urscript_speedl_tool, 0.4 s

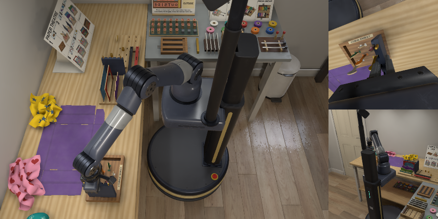R -272 1137 388, -1 100 0, -2 0 -100, 15. Base. Camera 1293, 0 83 56, 100 0 0

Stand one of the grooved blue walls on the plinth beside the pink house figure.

speedl(in_tool([0.000, 0.000, 0.021, 0.00, 0.00, 0.00]), a=5)
rq_move(254)
set_base([0.000, 0.000, 0.000])
